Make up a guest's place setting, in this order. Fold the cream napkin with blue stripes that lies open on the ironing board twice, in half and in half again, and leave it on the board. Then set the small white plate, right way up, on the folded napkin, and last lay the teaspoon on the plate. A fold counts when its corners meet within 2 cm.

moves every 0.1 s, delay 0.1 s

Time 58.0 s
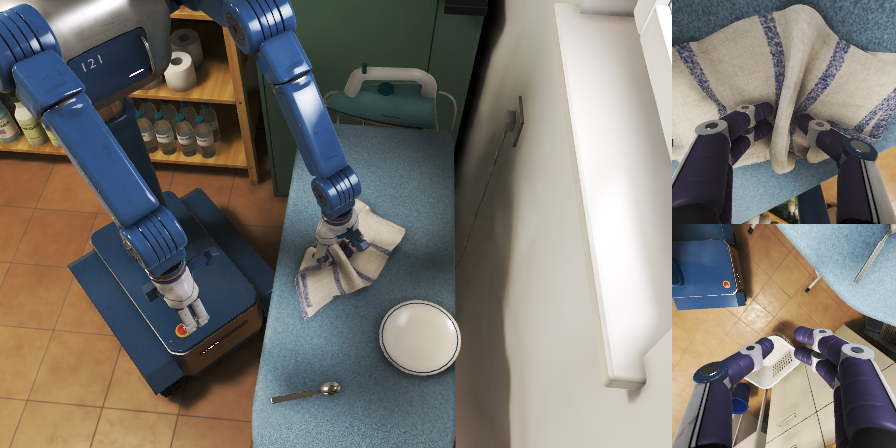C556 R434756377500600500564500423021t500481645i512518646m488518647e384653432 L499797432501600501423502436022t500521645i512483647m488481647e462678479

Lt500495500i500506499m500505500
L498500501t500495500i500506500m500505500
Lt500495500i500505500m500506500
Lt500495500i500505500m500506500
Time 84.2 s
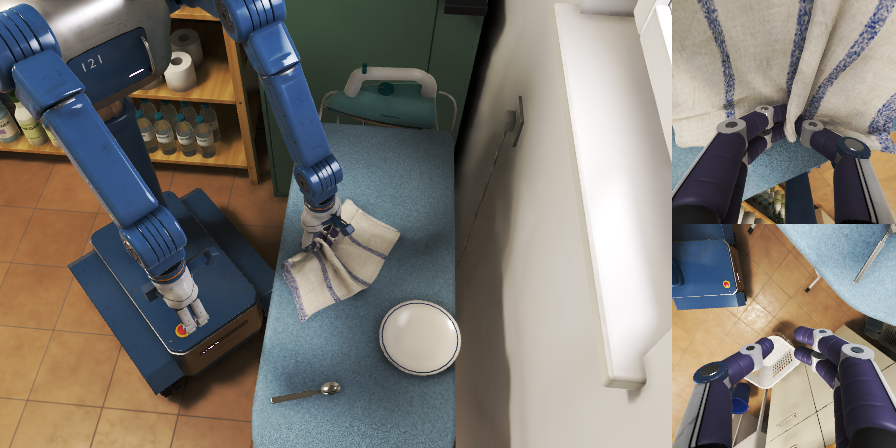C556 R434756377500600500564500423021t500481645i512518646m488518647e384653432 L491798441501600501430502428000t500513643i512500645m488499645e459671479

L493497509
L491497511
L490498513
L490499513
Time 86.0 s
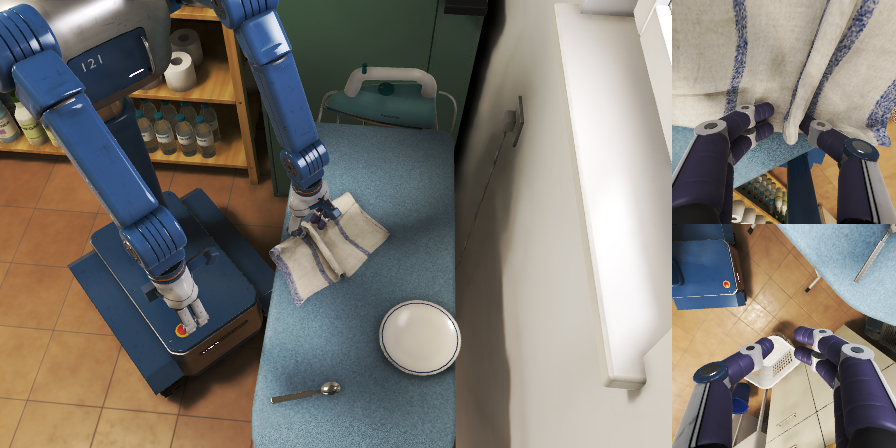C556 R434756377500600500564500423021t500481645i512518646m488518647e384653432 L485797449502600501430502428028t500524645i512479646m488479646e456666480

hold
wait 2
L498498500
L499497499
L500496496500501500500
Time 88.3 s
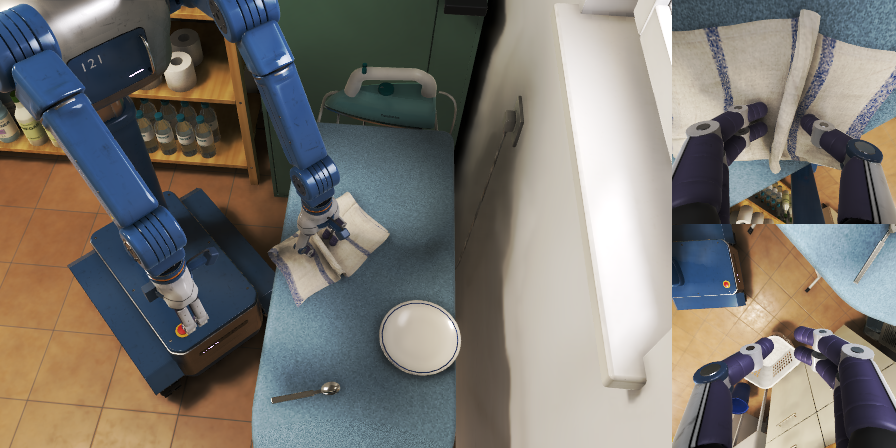C556 R434756377500600500564500423021t500481645i512518646m488518647e384653432 L490796438502600501425502433034t500526645i512475646m488475646e457671478

L500501502
L499500502
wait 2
Lt500495500i500505500m500505500
hold
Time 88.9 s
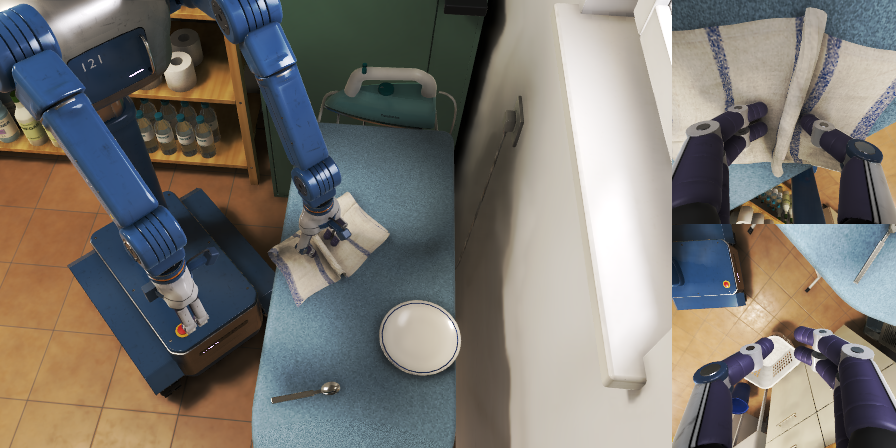C556 R434756377500600500564500423021t500481645i512518646m488518647e384653432 L491797438502600501425502433034t500526645i512475646m488475646e457671478

Lm500505500
Lt500495500i500505500m500505500
Lt500496500i500504500m500505500
Lt500496500i500505500m500505500
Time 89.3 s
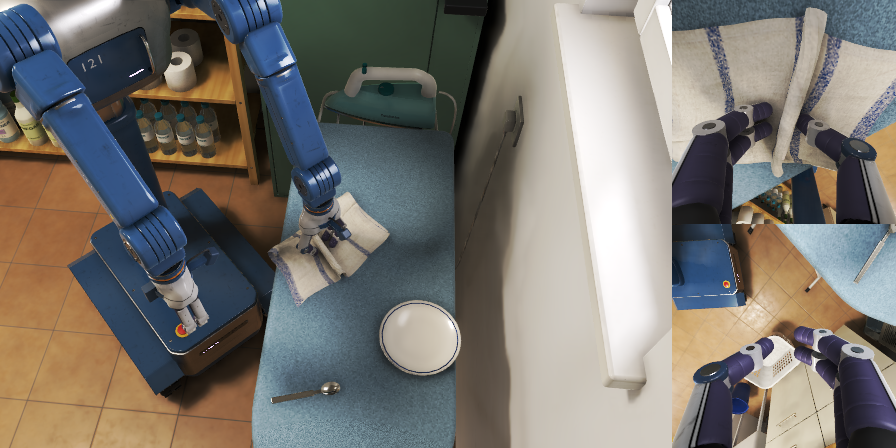C556 R434756377500600500564500423021t500481645i512518646m488518647e384653432 L491797438502600501425502433022t500520645i512481646m488481647e457671478

Lt500496500i500505500m500505500
Lt500496500i500505500m500505500
Lt500496500i500505500m500505500
Lt500496500i500505500m500505500
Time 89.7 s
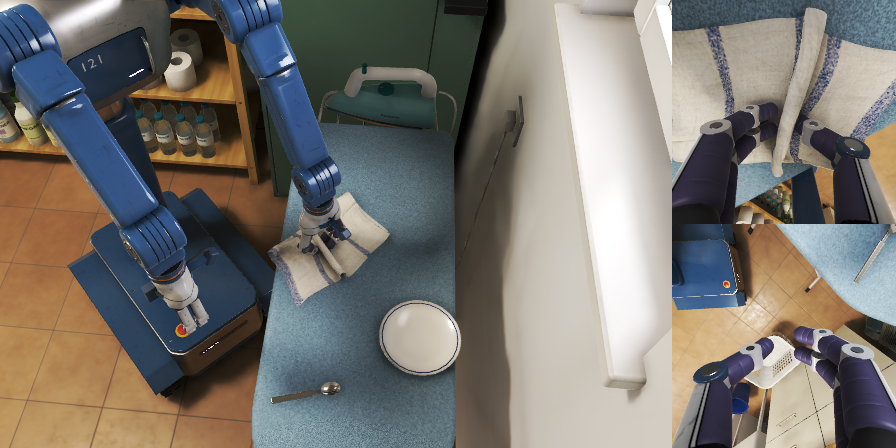C556 R434756377500600500564500423021t500481645i512518646m488518647e384653432 L491797438502600501425502433010t500515645i512487646m488487647e457671478

Lt500496500i500505500m500505500
Lt500496500i500505500m500505500
Lt500496500i500505500m500505500
Lt500496500i500505500m500505500
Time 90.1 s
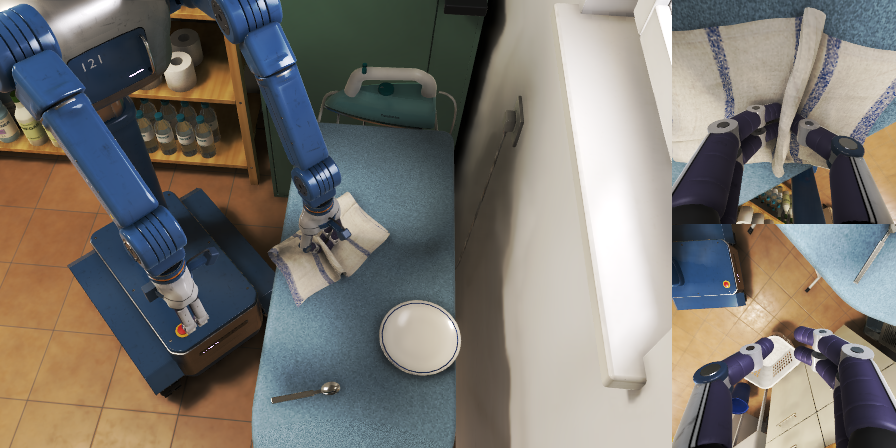C556 R434756377500600500564500423021t500481645i512518646m488518647e384653432 L491797438502600501425502433000t500510645i512493647m488493647e457671478

Lt500495500i500505500m500505500
Lt500495500i500505500m500506500
Lt500494499i500506499m500506499
Lt500495498i500504498m500505498
Lt500489495i500509496m500509495
Lt500485492i500512494m500513493
Lt500484492i500513494m500514494
Lm500514494
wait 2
L498498501
L498496501
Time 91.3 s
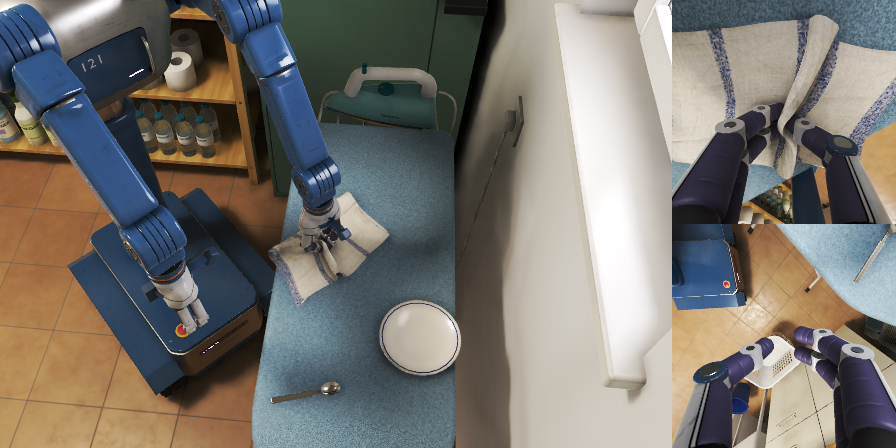C556 R434756377500600500564500423021t500481645i512518646m488518647e384653432 L491797438502600501425502433000t500508646i512495648m488495648e457671478

L498492501
L498489502
L498486502
L497483503
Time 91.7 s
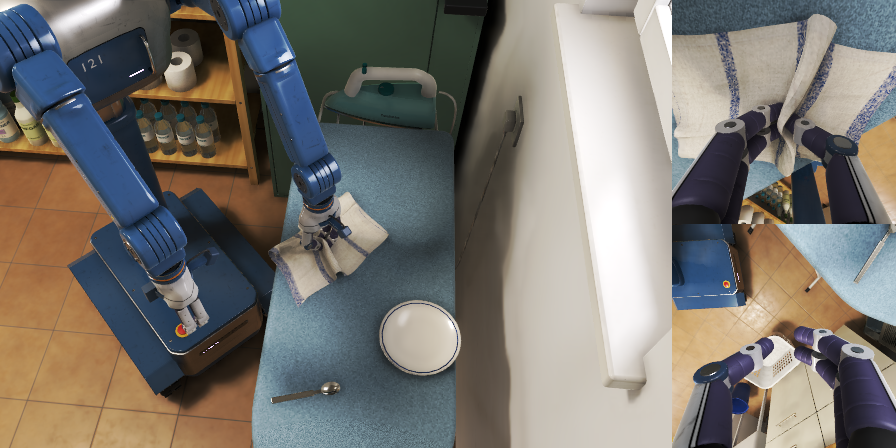C556 R434756377500600500564500423021t500481645i512518646m488518647e384653432 L491794438502600501425502433000t500508646i512495648m488495648e457669479

L497480504
L498480504
L498482504
L498484504
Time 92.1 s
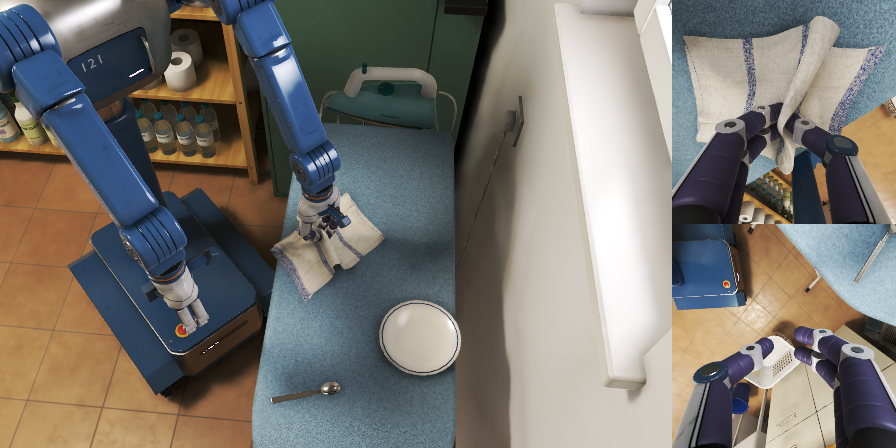C556 R434756377500600500564500423021t500481645i512518646m488518647e384653432 L490786439502600501425502433000t500508646i512495648m488495648e454662482

L497488503
L498492502
hold
L498498501
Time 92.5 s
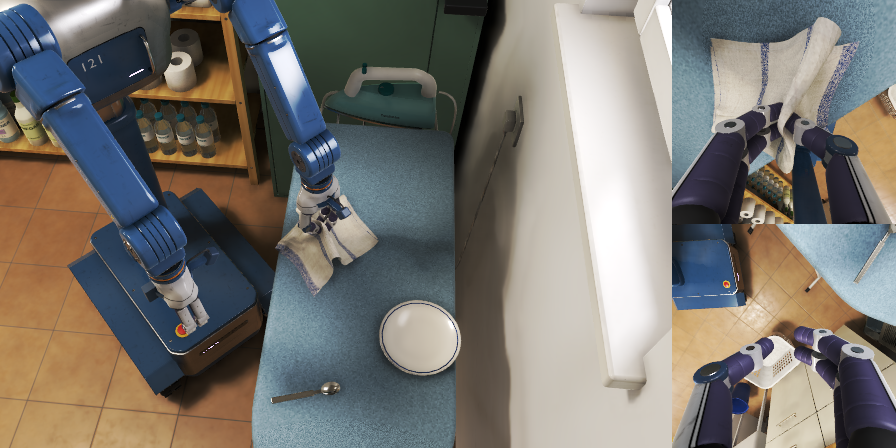C556 R434756377500600500564500423021t500481645i512518646m488518647e384653432 L490782440502600501425502433000t500508646i512495647m488495648e453659483

hold
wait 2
L498496502
L497491503
L496484504
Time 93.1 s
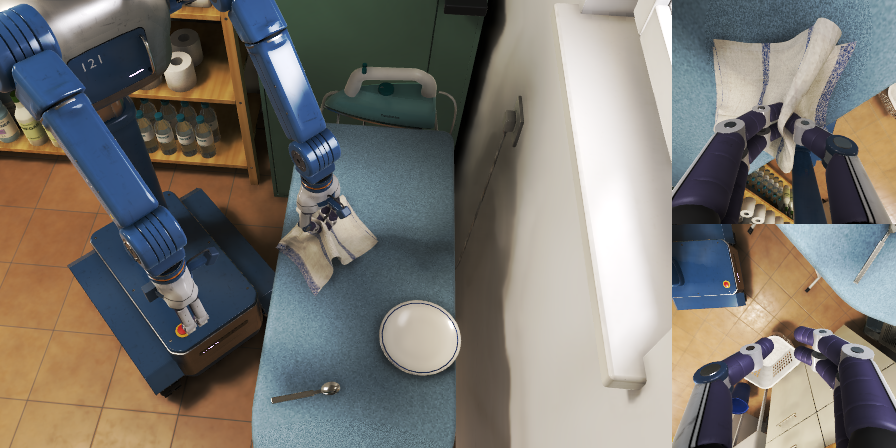C556 R434756377500600500564500423021t500481645i512518646m488518647e384653432 L490781440502600501425502433000t500508646i512495647m488495648e453658484

L496479505
L496474506
L496472508
L497472510
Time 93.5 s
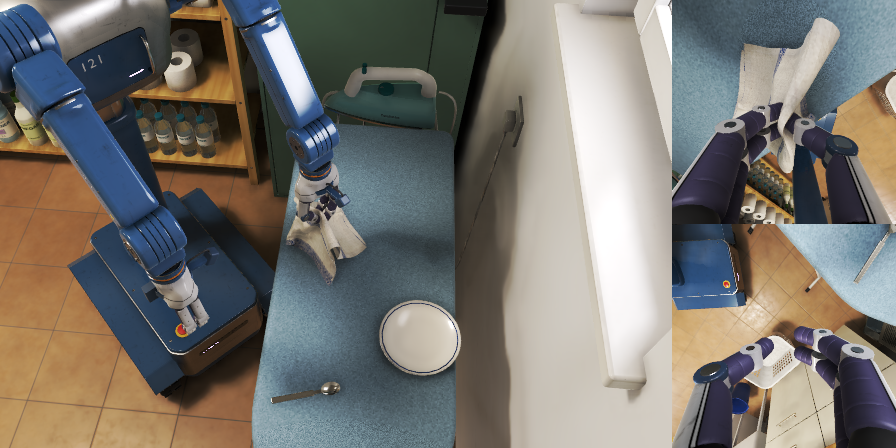C556 R434756377500600500564500423021t500481645i512518646m488518647e384653432 L489773442502600501425502433000t500508646i512495647m488495648e450653486

L497474511
L498477511
L498482511
L498487509
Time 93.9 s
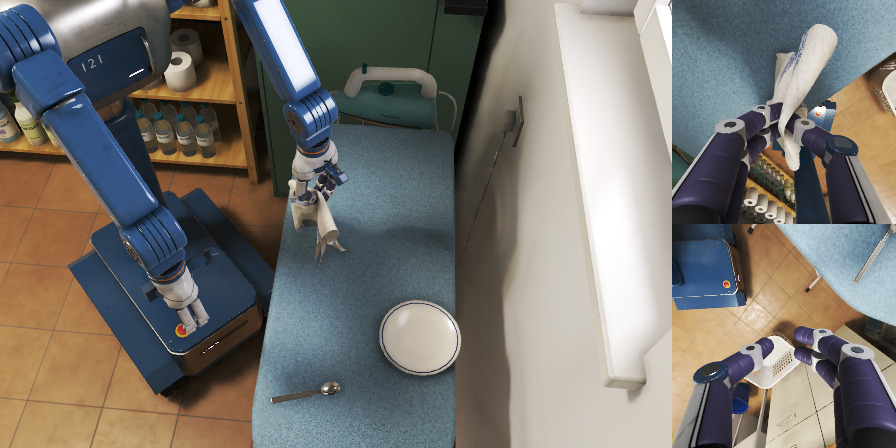C556 R434756377500600500564500423021t500481645i512518646m488518647e384653432 L489761446502600501425502433000t500508646i512495647m488495648e447643494

L499491505
L498496503
hold
L498499501
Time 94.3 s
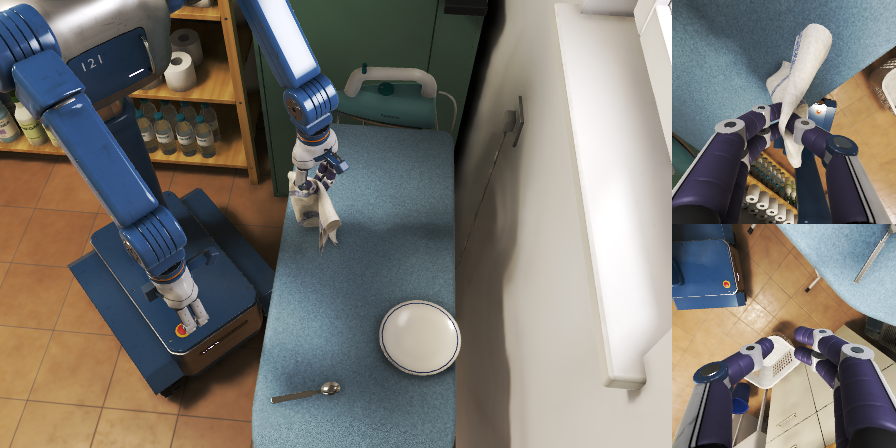C556 R434756377500600500564500423021t500481645i512518646m488518647e384653432 L489758448502600501425502434000t500508646i512495648m488495648e446642496

hold
hold
hold
hold
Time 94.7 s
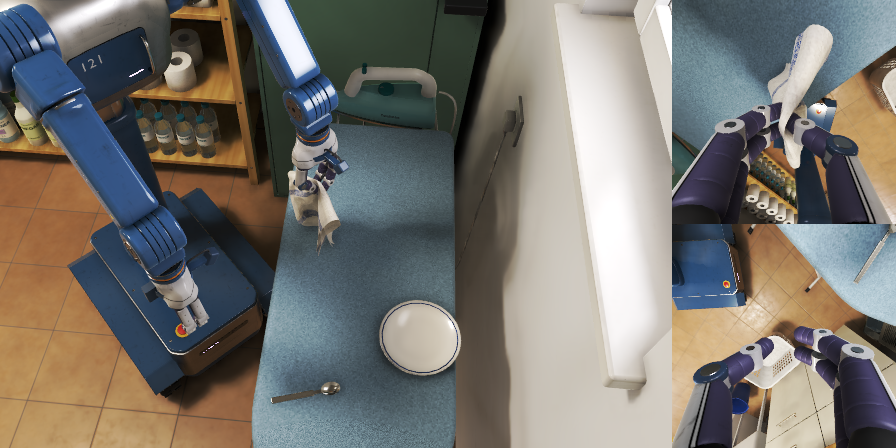C556 R434756377500600500564500423021t500481645i512518646m488518647e384653432 L489758448502600501425502434000t500508646i512495647m488495648e446642496

hold
hold
hold
hold
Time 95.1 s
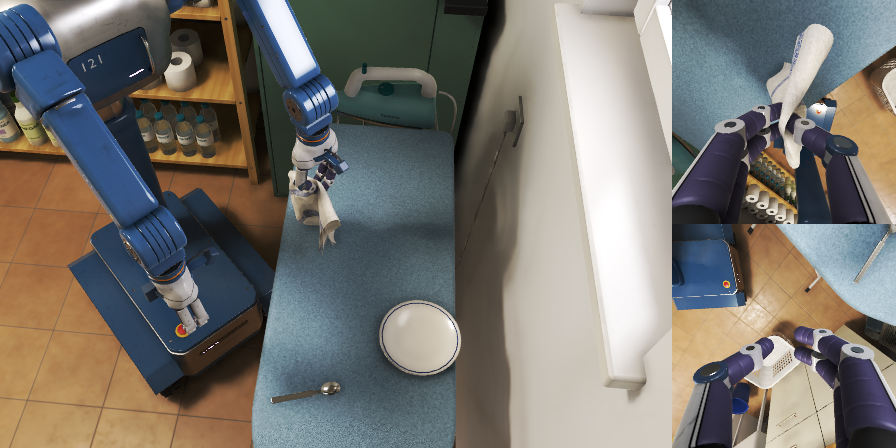C556 R434756377500600500564500423021t500481645i512518646m488518647e384653432 L489758448502600501425502434000t500508646i512495648m488495648e446642496

hold
hold
hold
hold
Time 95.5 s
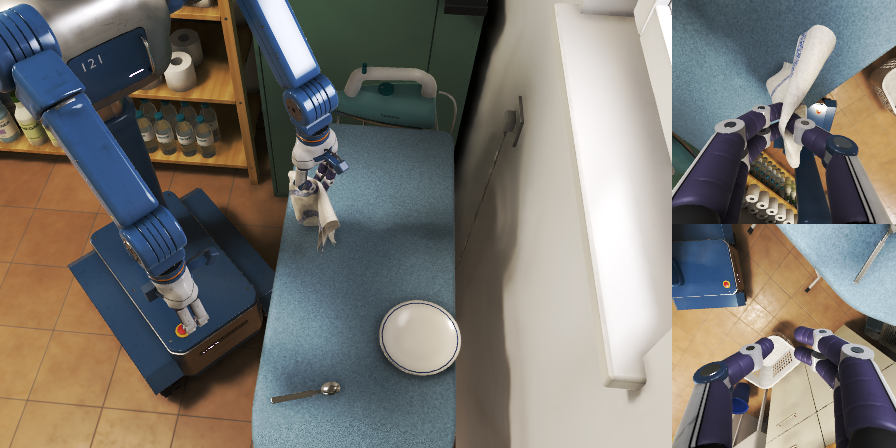C556 R434756377500600500564500423021t500481645i512518646m488518647e384653432 L489758448502600501425502434000t500508646i512495647m488495648e446642496

hold
hold
hold
hold
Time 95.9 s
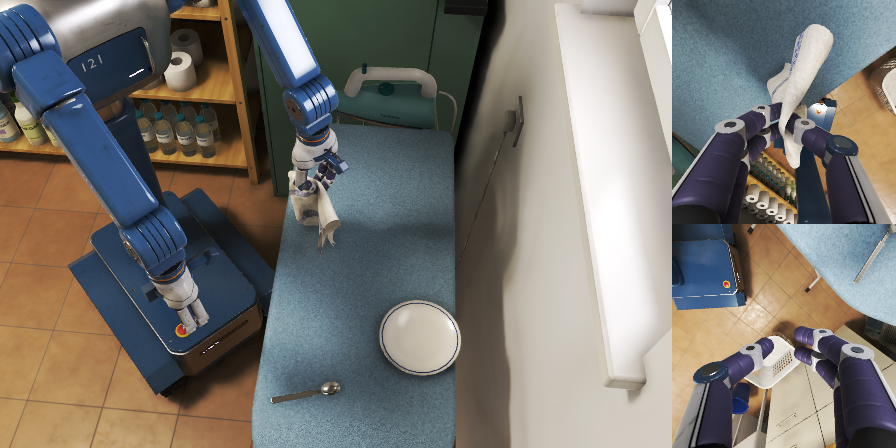C556 R434756377500600500564500423021t500481645i512518646m488518647e384653432 L489758448502600501425502434000t500508646i512495647m488495648e446642496

hold
L500502502
L501506503
L503511505
L505516507
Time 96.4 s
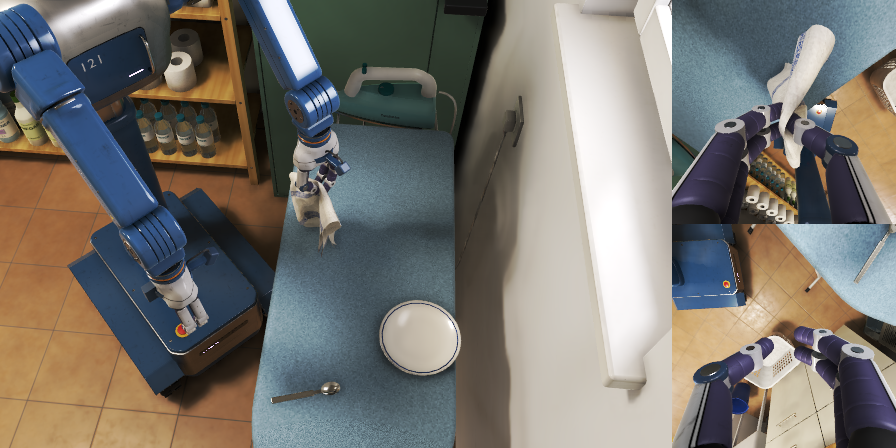C556 R434756377500600500564500423021t500481645i512518646m488518647e384653432 L490761449502600501425502433000t500508646i512495647m488495648e449643495

L510518511
L514518514
L518517517
L521515520
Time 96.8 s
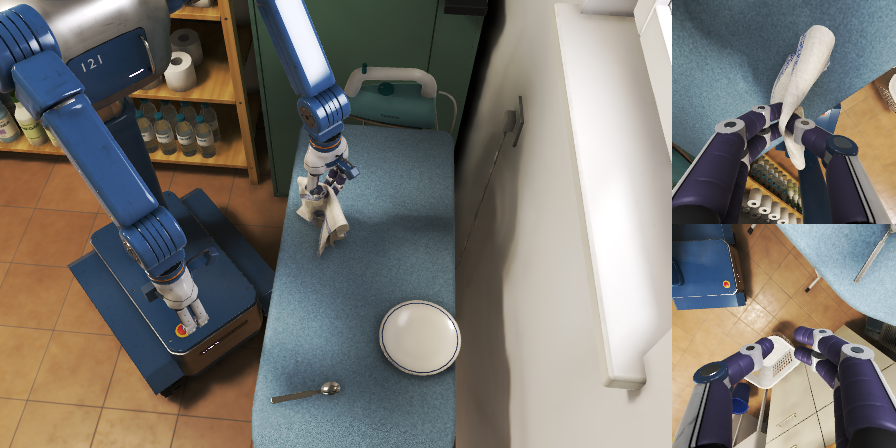C556 R434756377500600500564500423021t500481645i512518646m488518647e384653432 L495768453501600501425502434000t500508646i512495648m488495648e456646497

L524513522
L524512523
L524513523
L523515523
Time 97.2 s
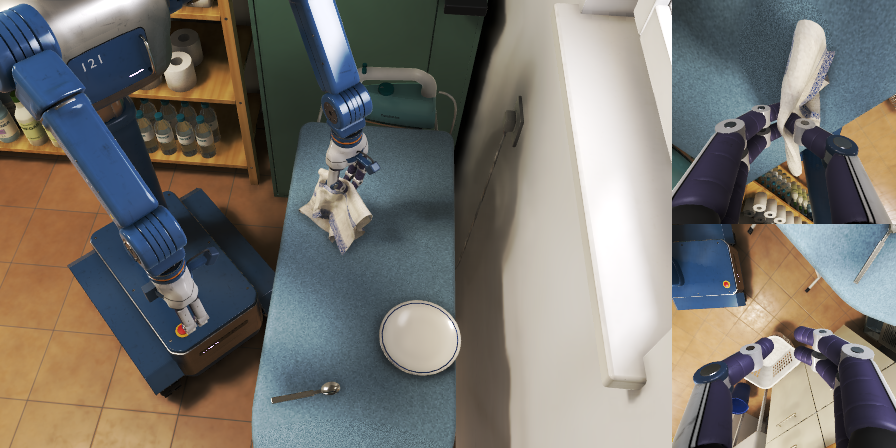C556 R434756377500600500564500423021t500481645i512518646m488518647e384653432 L505775461501600501425501434000t500508646i512495647m488495648e469651504

L523517523
L522518523
L521517523
L521516524
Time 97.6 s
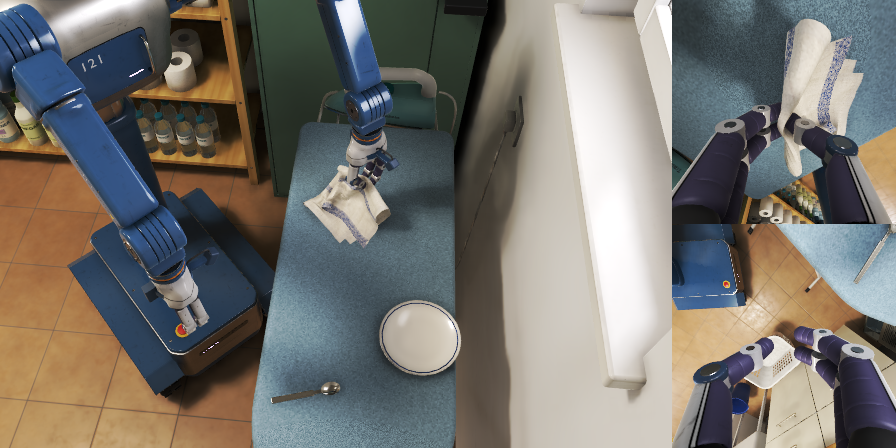C556 R434756377500600500564500423021t500481645i512518646m488518647e384653432 L515783470501600500425501434000t500508646i512495647m488496648e480658512

L520515523502500499500
L519514522
L516512520
L515509518
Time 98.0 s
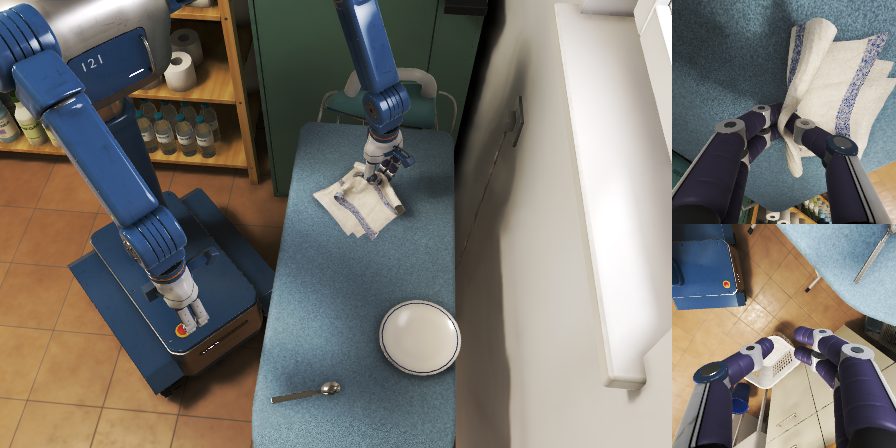C556 R434756377500600500564500423021t500481645i512518646m488518647e384653432 L525791479501600502425502434000t500508646i512495647m488496648e488667519

L513506517
L511504516
L509503514
L507502513
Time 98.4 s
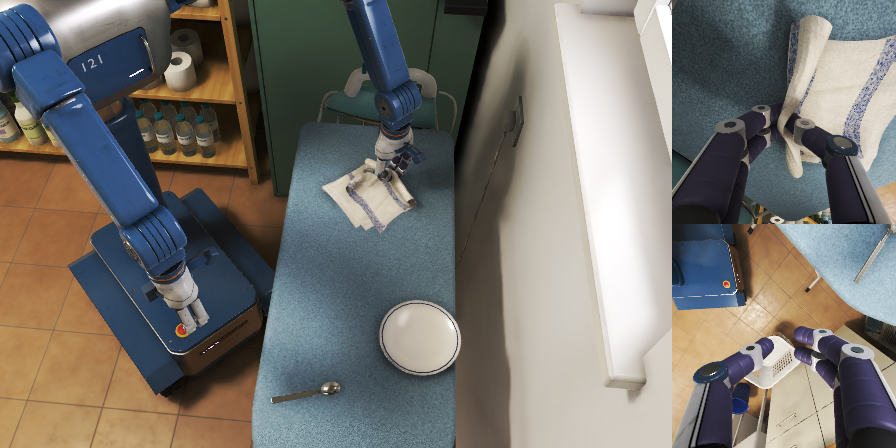C556 R434756377500600500564500423021t500481645i512518646m488518647e384653432 L530794484501600502425502434000t500508646i512495647m488496648e491671523

L505501510
L502500508
L500499506
hold
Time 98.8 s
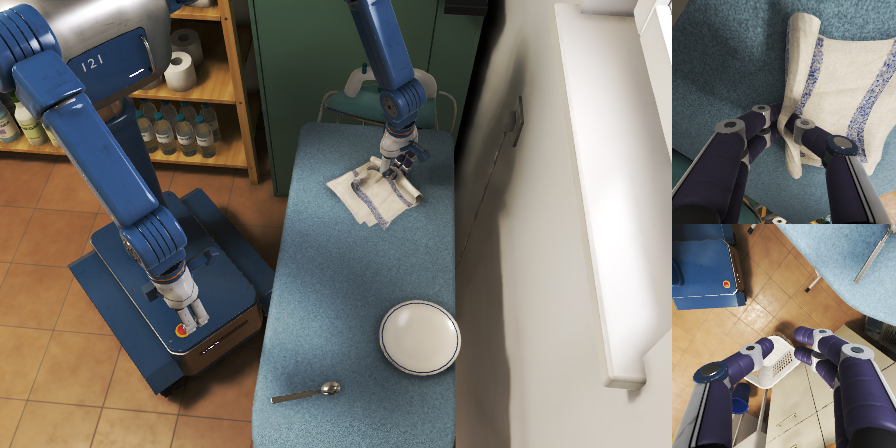C556 R434756377500600500564500423021t500481645i512518646m488518647e384653432 L532795485501600502425502434000t500508646i512495647m488496648e492672524

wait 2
Lt500486493i500511494m500512494
Lt500495496i500502497m500502497
Lt500506499i500491499m500491499
Lt500511499i500487499m500487499
Lt500513500i500486500m500486499
Lt500508500i500492500m500491500
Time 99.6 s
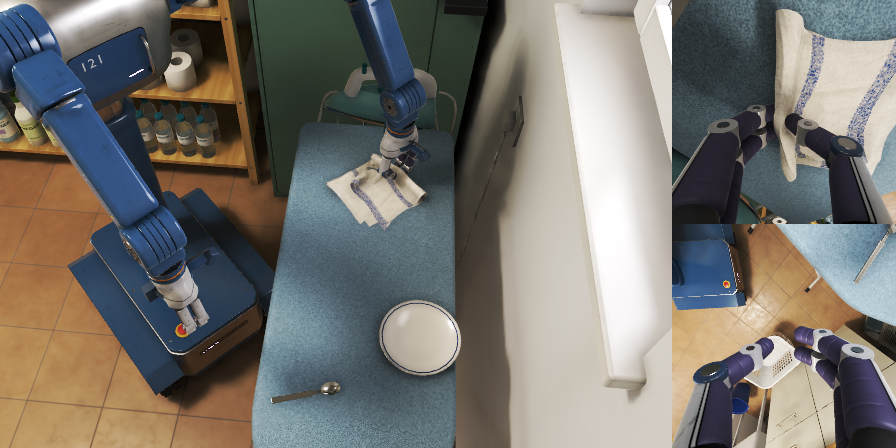C556 R434756377500600500564500423021t500481645i512518646m488518647e384653432 L532795485502600502425502434005t500512645i512490646m488490646e492672524

Lm500496500
Lt500500501
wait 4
L498495505t500505500i500495501m500495501
L498490505
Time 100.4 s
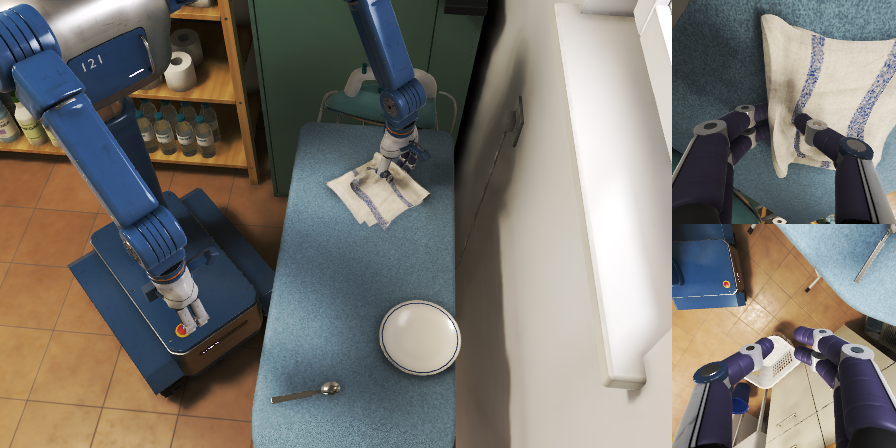C556 R434756377500600500564500423021t500481645i512518646m488518647e384653432 L532794485501600502425502434021t500519646i512482646m488481646e492671524

L498484505m500496500
L498479505i500498500
L497473504
L496468503
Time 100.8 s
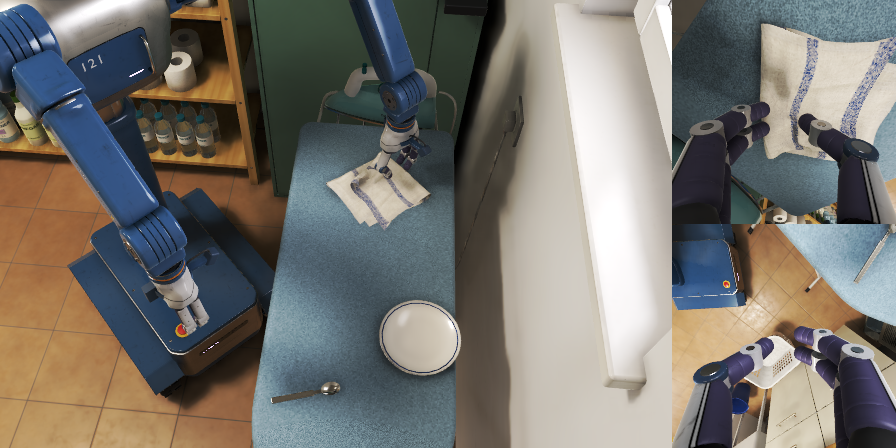C556 R434756377500600500564500423021t500481645i512518646m488518647e384653432 L532789485502600502425502434030t500524646i512477647m488477647e491668527

L495470503
L495474503
L496481503
L497487503
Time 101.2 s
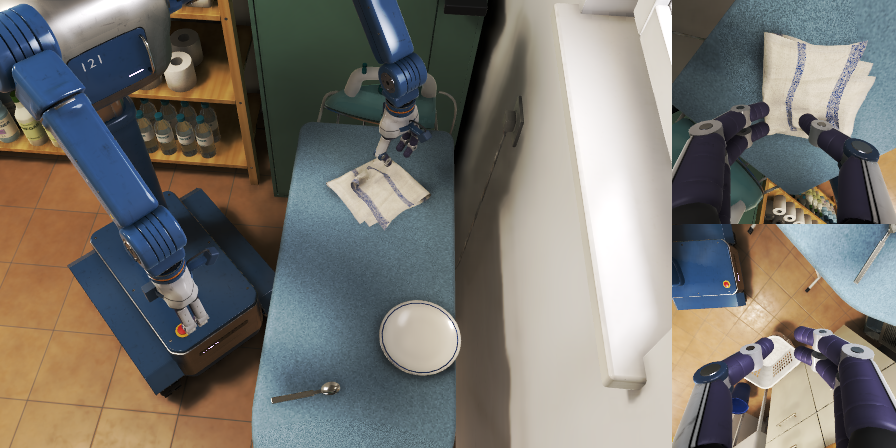C556 R434756377500600500564500423021t500481645i512518646m488518647e384653432 L531777484502600501425502434030t500524646i512477647m488477646e488661531

L498493504
hold
L498499505500499500500
hold
hold
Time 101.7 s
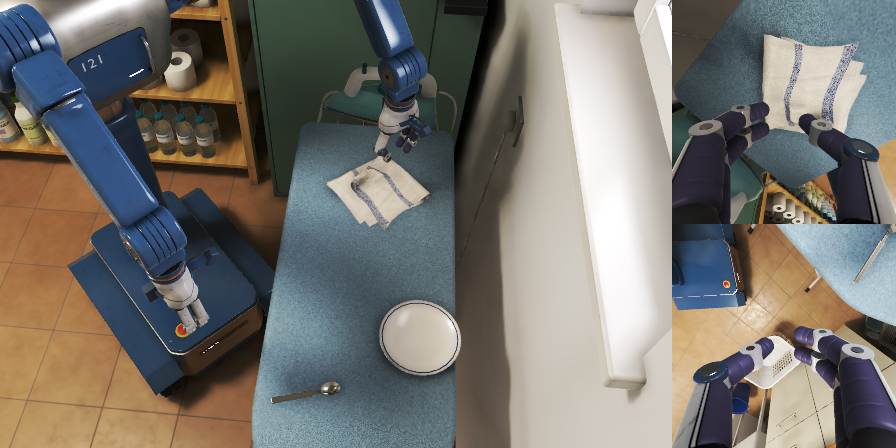C556 R434756377500600500564500423021t500481645i512518646m488518647e384653432 L530774484502600501425502434030t500524646i512477647m488477646e487659532

L497499504501503500500
L496500502501507500500
L493501499500513500500
L490503496500518500500
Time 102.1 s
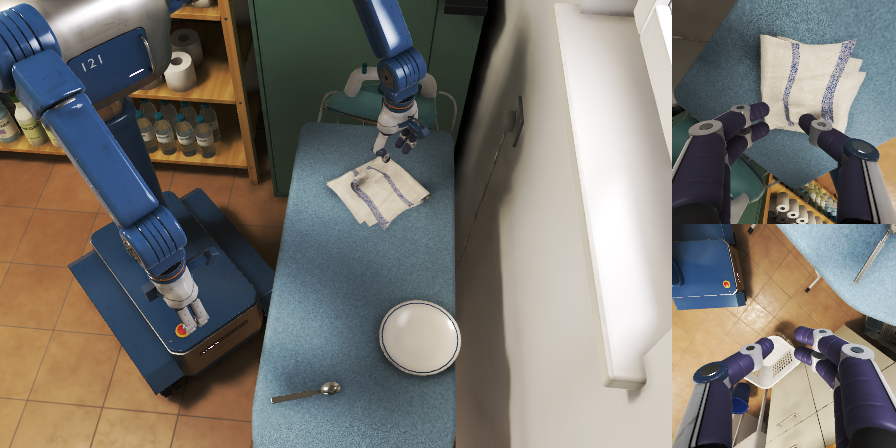C556 R434756377500600500564500423021t500481645i512518646m488518647e384653432 L530775483502600502420502440030t500524646i512477647m488477646e487659531

L488504494500523499500
L487505493500527499500
L487505492500528500500
L487505492501529500500
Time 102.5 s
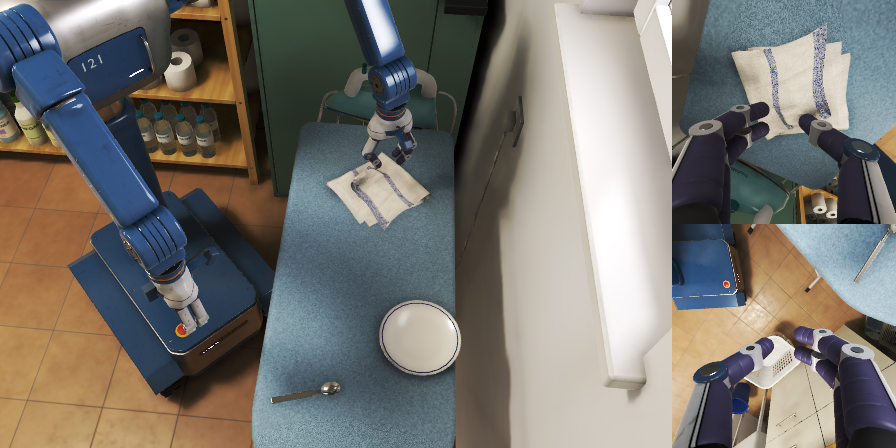C556 R434756377500600500564500423021t500481645i512518646m488518647e384653432 L526777479503600501406503467030t500524646i512477647m488477646e485658526

L487505492500529500500
L487506492500528500500
L487505492500528500500
L486505491500528500500
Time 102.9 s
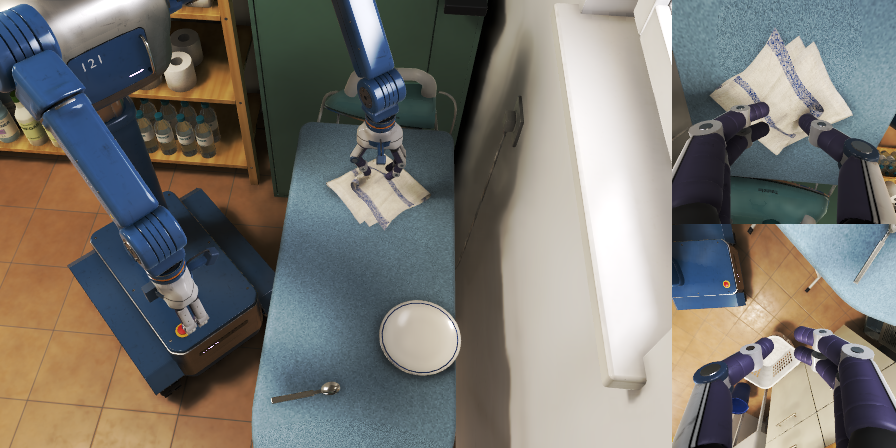C556 R434756377500600500564500423021t500481645i512518646m488518647e384653432 L520780474503600500401503510030t500524646i512477647m488477646e483658519

L486505491500528500500
L487505492500528500500
L488505492500528500500
L488505491500528499500
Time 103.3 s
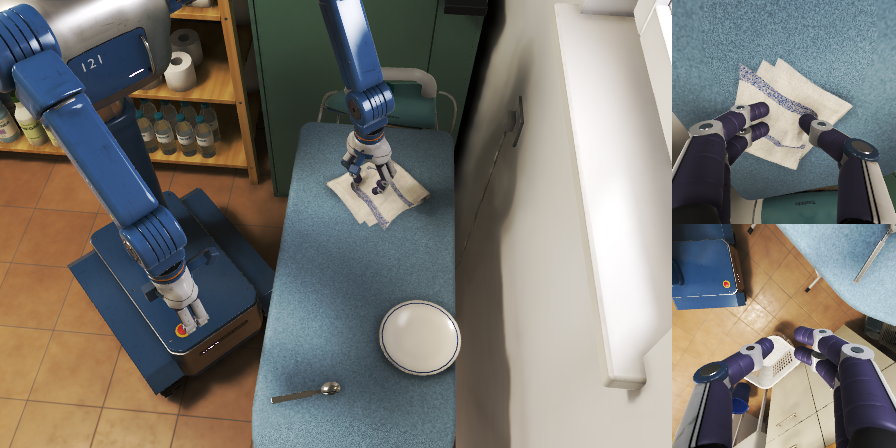C556 R434756377500600500564500423021t500481645i512518646m488518647e384653432 L514783467502600499417502555030t500524646i512477647m488477646e479659510

L489505492500525500500
L490504494500521500500
L493502496500515500500
L496501499500510500500
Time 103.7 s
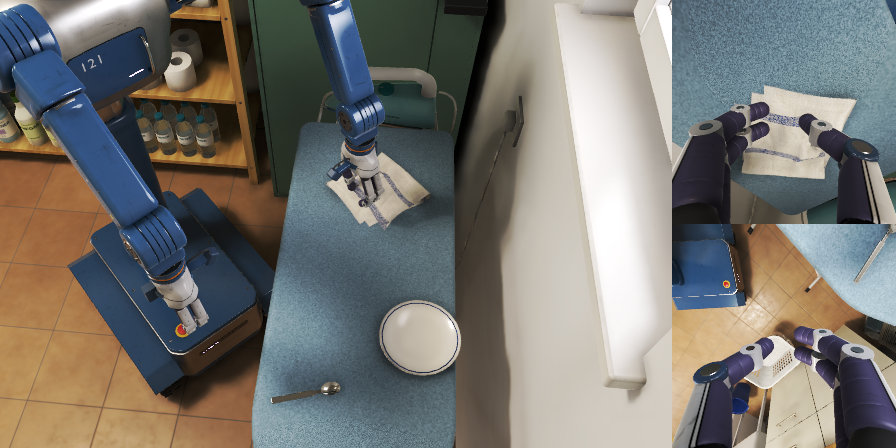C556 R434756377500600500564500423021t500481645i512518646m488518647e384653432 L510785463502600498441503581030t500524646i512477647m488477646e476659504

L498500502
hold
hold
hold
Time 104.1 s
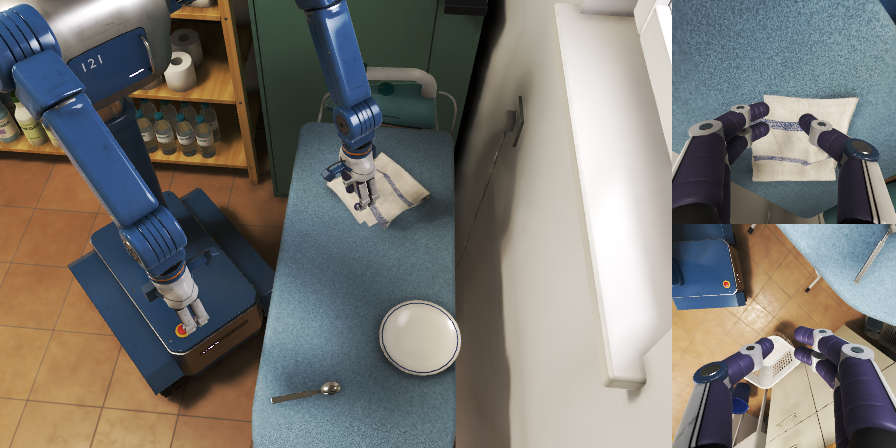C556 R434756377500600500564500423021t500481645i512518646m488518647e384653432 L509785462501600498446503584030t500524646i512477647m488477646e476659504

hold
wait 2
L501498504
hold
hold
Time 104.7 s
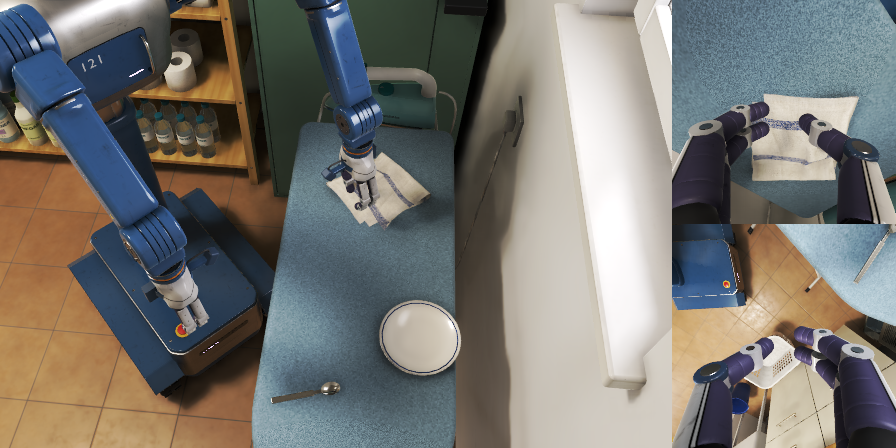C556 R434756377500600500564500423021t500481645i512518646m488518647e384653432 L510785462501600498446503584030t500524646i512477647m488477646e476659504

L499499503
L499500503
L499503504
L499507505
L500513505
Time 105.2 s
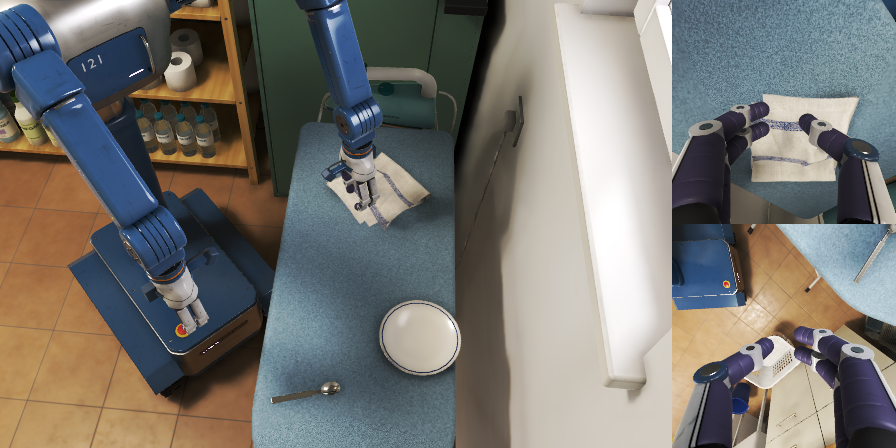C556 R434756377500600500564500423021t500481645i512518646m488518647e384653432 L509786463501600498446503584030t500524646i512477647m488477646e477660504

L500516505
L499518506
L499517505
L499514504
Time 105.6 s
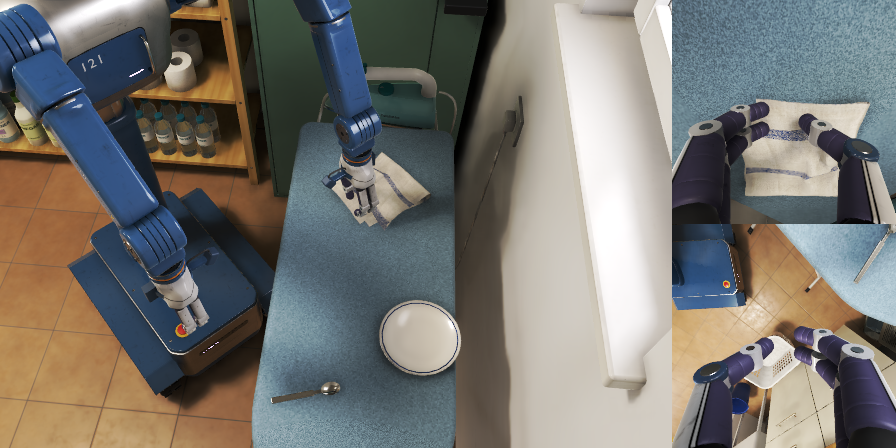C556 R434756377500600500564500423021t500481645i512518646m488518647e384653432 L509794464501600498446502584030t500524646i512477647m488477646e478664502

L500509503
L500505503
L499503503
hold
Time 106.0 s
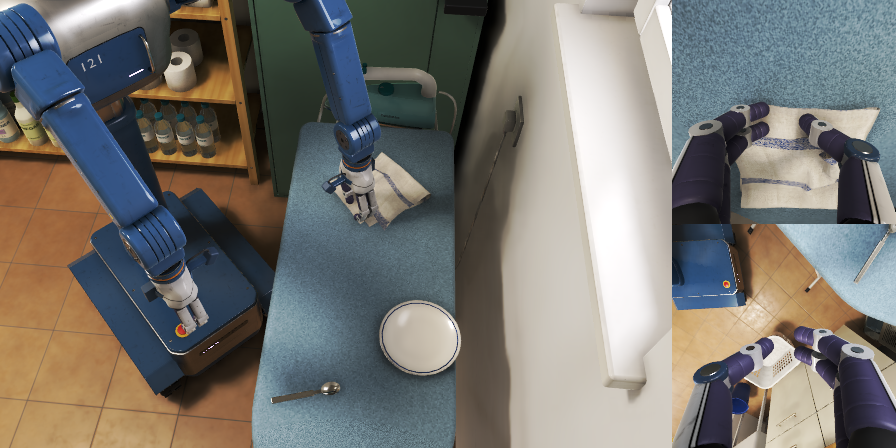C556 R434756377500600500564500423021t500481645i512518646m488518647e384653432 L509797464501600498446502584031t500524646i512477647m488477646e479668501

hold
hold
L502502502
L503502501
L505502499499499499500
